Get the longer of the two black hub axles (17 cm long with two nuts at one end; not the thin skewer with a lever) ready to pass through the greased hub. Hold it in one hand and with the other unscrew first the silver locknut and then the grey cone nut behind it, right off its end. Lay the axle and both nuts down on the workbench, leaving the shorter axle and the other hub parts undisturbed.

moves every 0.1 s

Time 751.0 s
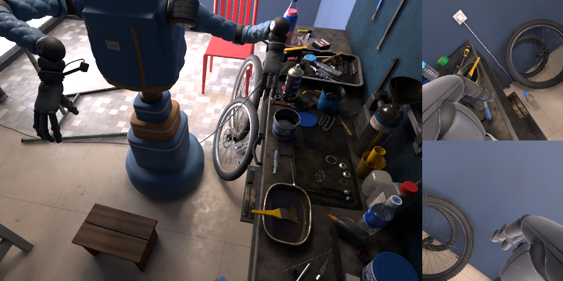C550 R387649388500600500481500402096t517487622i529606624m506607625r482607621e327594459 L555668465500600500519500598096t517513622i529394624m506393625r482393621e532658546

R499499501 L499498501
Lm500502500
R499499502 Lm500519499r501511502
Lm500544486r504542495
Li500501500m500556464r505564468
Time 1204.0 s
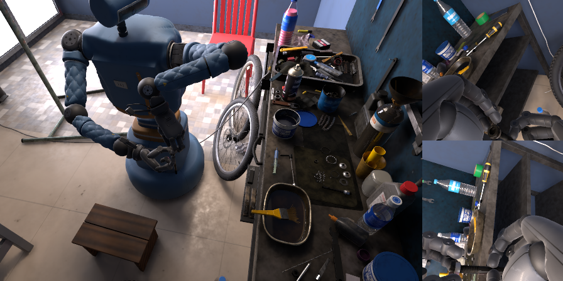C550 R467699396595478524532543415000t517536608i524552609m506545563r486543556e352700453 L465685396499600501430499571021t516472623i525434624m506435624r487458558e519620444

L499498503500553500500r500502507
L500498503499552500500i500499500r500501505
L500498502499549500500r500500504
L500498501500545500500
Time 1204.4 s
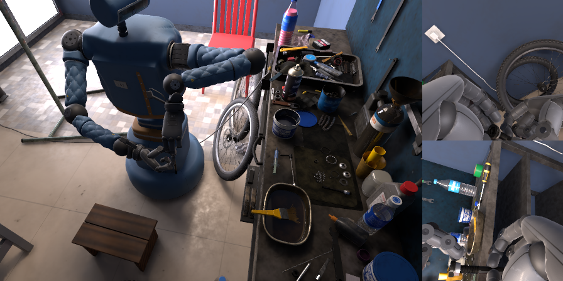C550 R467699396595478524532543415000t517536608i524552609m506545563r486543556e352700453 L465685397500600500501500600023t516473624i525433625m506433625r487460565e537634456

L500499501500542500500
L500499502500541501500
L500498502500539500500
L500498501499539500500
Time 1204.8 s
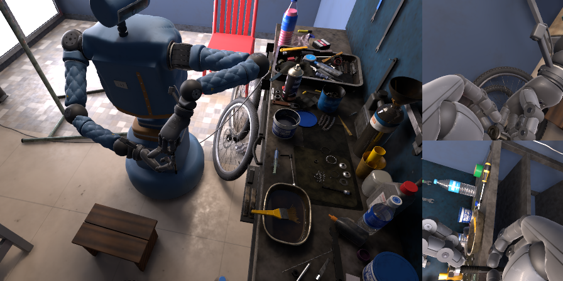C550 R467699396595478524532543415000t517536608i524552609m506545563r486543556e352700453 L465685397500600500565500576024t516473624i525433624m506433625r487460566e542643463

L500499501500539500500
L501499501500539500500e495505487
L500498501499541500500e491507480
L500499501499544500500
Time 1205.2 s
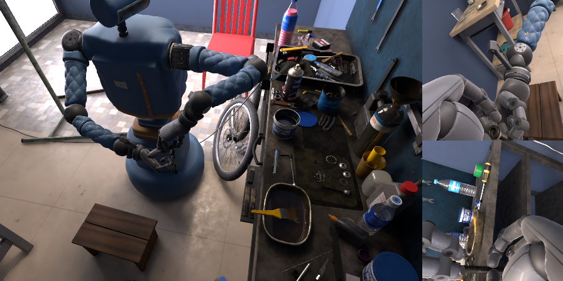C550 R467699396595478524532543415000t517536608i524552609m506545563r486543556e352700453 L466685397499600500597500524024t516473624i525433624m506433625r487460566e541646458

L500499501500547500500
L499498501499550500500
L499498501499553500500
L500499501499554499500e463494462
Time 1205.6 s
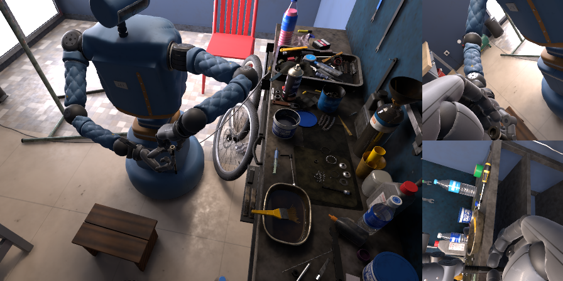C550 R467699396595478524532543415000t517536608i524552609m506545563r486543556e352700453 L466685397499600500586501449024t516473624i525433624m506433625r487460566e530645444

L499499501499554499500
L499498501500555499500
L500499500500553499500e462498473
L499499500499547499500e468488482
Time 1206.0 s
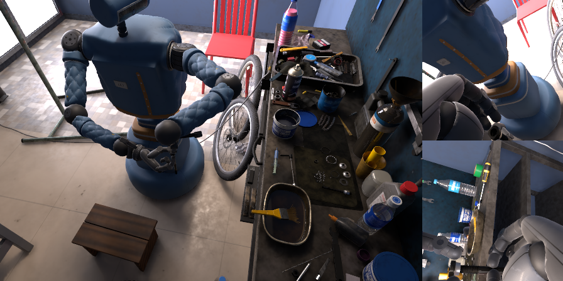C550 R467699396595478524532543415000t517536608i524552609m506545563r486543556e352700453 L466685396499600501532501405024t516473624i525433624m506433625r487460566e515643431

L499498501499543499500e471472490
L499498502499546499500e469461496
L499498501499550500500e471461500
L499498501499537500500
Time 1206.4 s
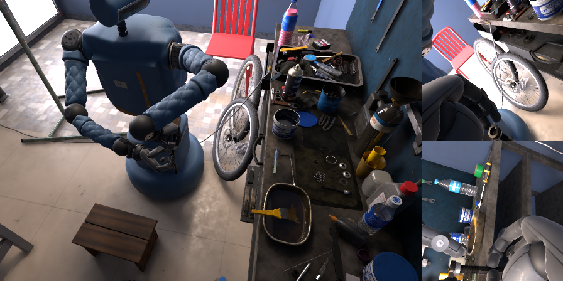C550 R467699397594478524532543415000t517536608i524552609m506545563r486543556e353700454 L465685396499600500462500408024t516473624i525433624m506433625r487460566e503628429

L500499501500515500500
L500499500500503500500
hold
L499498502t500499500m500501500
